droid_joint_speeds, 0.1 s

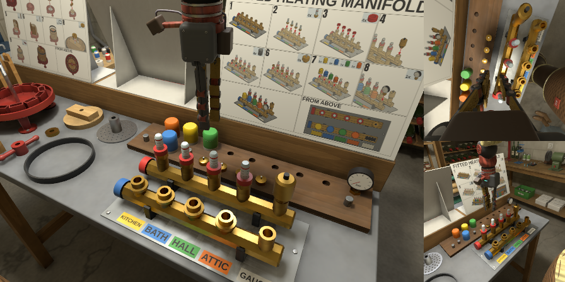R joints 24 12 34 93 -1 42 67, 527 -224 1042, 0 -1 -100, -100 2 0, 23. Torso joints 325. Base. Camera 86 -332 1322, 78 17 -60, 21 -98 -2

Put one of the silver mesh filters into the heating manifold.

[-0.39, 0.21, 0.00, -0.16, 0.06, -0.01, -0.91, 0.83, 0.000, 0.000, 0.000, 0.00]
